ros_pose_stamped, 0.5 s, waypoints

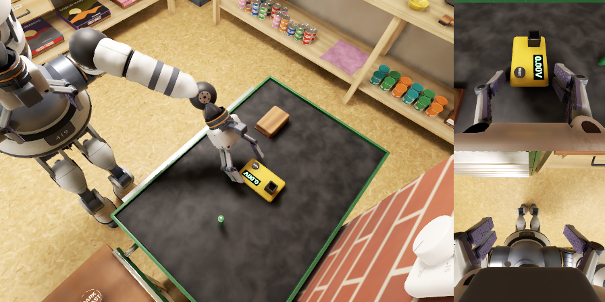R 281 -14 206, 0 0 -100, 0 -100 0, 120. L 625 280 31, 73 0 -68, 0 -100 0, 88. Camera 786 -44 720, -30 40 -87, 75 66 5
right_pose: {position: {x: 0.2810, y: -0.0141, z: 0.2061}, orientation: {x: -1.000, y: 0.000, z: 0.000, w: 0.000}}
right_gripper: {position: 0.1200}
left_pose: {position: {x: 0.6253, y: 0.2804, z: 0.0306}, orientation: {x: 0.917, y: 0.002, z: 0.398, w: 0.000}}
left_gripper: {position: 0.0881}

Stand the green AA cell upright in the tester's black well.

right_pose: {position: {x: 0.2809, y: -0.0141, z: 0.2061}, orientation: {x: -1.000, y: 0.000, z: 0.000, w: 0.000}}
left_pose: {position: {x: 0.6302, y: 0.2619, z: 0.0845}, orientation: {x: 0.916, y: -0.002, z: 0.401, w: 0.002}}
